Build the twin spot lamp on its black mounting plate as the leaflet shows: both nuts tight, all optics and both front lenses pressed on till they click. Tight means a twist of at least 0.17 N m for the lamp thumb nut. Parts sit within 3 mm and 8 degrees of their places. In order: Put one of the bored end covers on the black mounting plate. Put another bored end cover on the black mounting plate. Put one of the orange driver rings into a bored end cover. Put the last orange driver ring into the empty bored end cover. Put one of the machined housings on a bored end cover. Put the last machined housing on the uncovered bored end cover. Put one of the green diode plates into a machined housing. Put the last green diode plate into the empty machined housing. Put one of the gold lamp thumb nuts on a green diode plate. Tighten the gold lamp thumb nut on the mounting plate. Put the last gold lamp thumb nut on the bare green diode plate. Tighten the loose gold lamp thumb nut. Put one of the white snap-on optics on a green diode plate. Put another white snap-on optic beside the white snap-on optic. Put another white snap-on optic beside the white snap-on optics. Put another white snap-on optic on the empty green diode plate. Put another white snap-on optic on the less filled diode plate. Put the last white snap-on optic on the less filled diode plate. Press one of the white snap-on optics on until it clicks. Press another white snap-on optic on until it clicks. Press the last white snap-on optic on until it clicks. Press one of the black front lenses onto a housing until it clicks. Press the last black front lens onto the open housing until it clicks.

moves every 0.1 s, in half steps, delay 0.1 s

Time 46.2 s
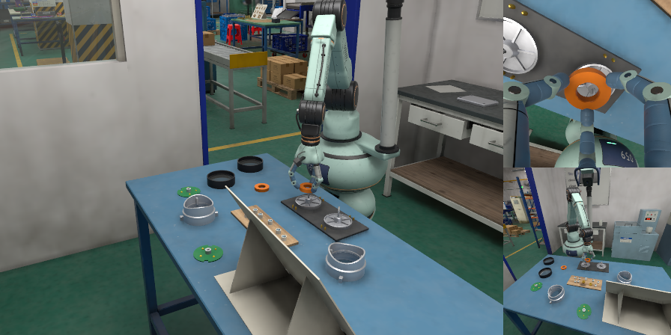C523 R547662586499600500453499588049t500468646i528517646m472517646e563531639

R599500452
R587500459
R568500467
R550500475
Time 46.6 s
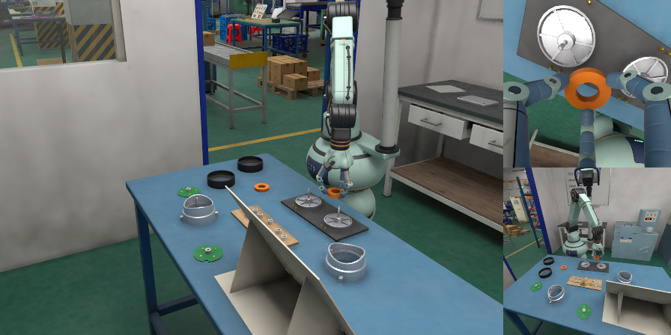C523 R568662576499600500453499588049t500468646i528517646m472517646e572533634

R527500487
R509500495
hold
Ri485490494m515490494
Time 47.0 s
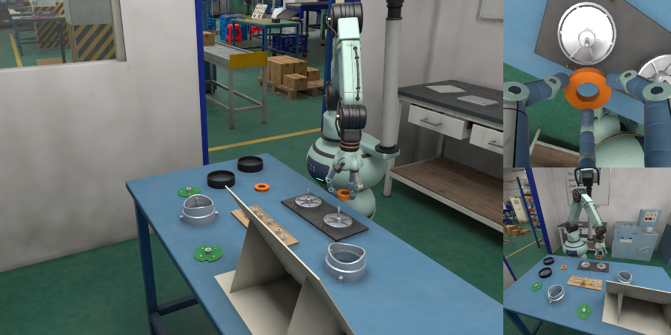C523 R573662574500600500453500588049t500468646i528517646m472517646e575533632

R499500498
R493500488
R484500475
R479500466
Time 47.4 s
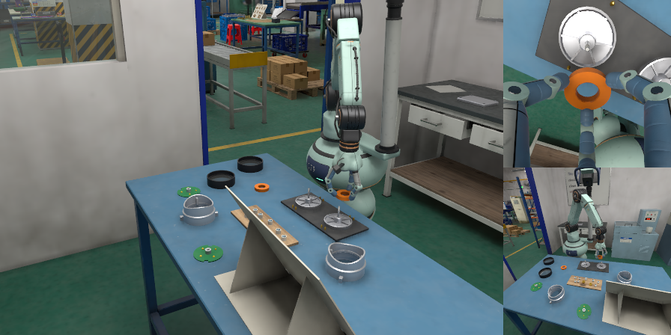C523 R572662572500600500453500588049t500468646i528516646m471516646e575534631

R477502462
R481504465
R485506474
R491510484
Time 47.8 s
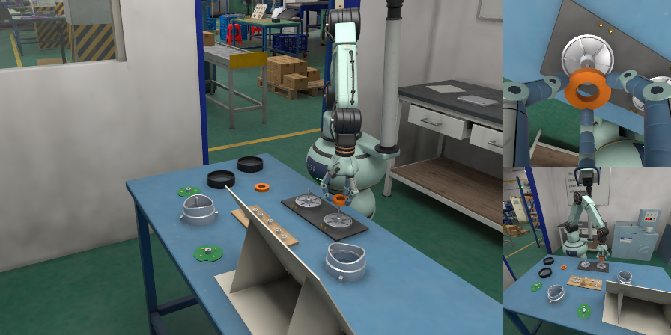C523 R567662565500600500453500588049t500468646i528516646m471516646e573538627

R496514493
R499526498
R499536498
R498542501
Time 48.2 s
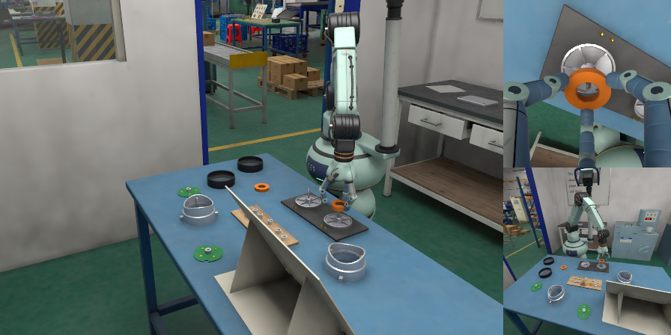C523 R567667563500600500453500588049t500468646i528516646m471516646e572540624

R498540501
R501530502
R500520500
R500514500
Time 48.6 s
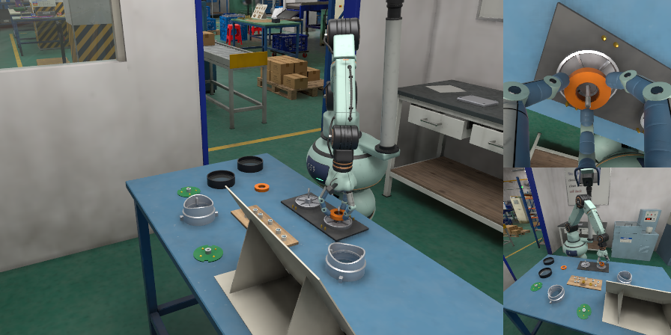C523 R566674563500600500453500588049t500468646i528516646m471516646e572544619

R500512500
R500512500
R500510500
R500506500
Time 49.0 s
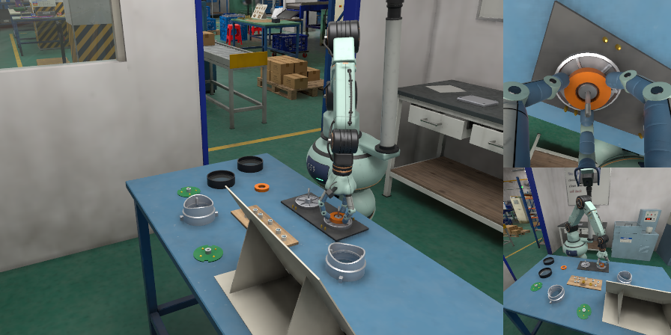C523 R566677563500600500453500588049t500468646i528516646m471516646e571546618

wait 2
Rt500506498i492495497m508495497
Rt500501500i499500500m501500500
Rt500498500i502501500m498501500
Rt500496500i504502500m497502500
Rt500489500i509505500m491505500
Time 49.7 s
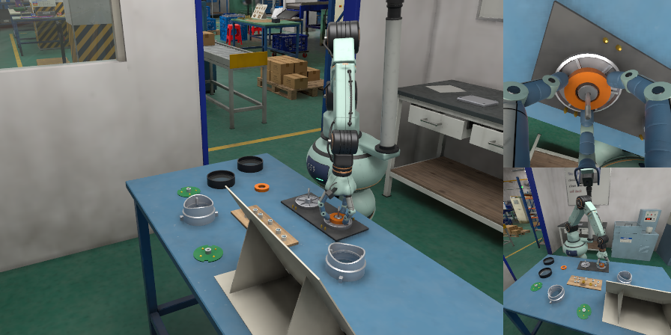C523 R566678563500600500453500588052t500466646i530517646m470517646e571547617

Rt500487500i511506500m490506500
Rt500491500i508504500m492505500
Ri504502500m496502500
hold
